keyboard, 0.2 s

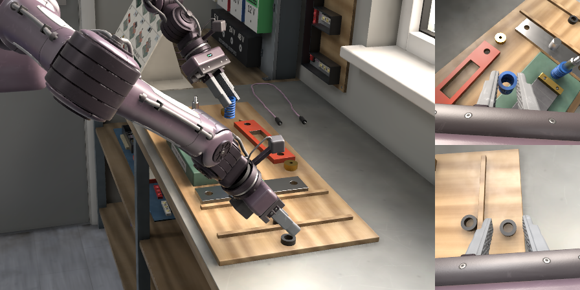R 146 641 1089, 64 73 23, 34 0 -94, 42. L 44 550 1472, 58 71 -39, -56 0 -83, 24. Base. Camera 698, 1 41 91, 100 -3 0

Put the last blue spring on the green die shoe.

L> a32 r26 w22 x24
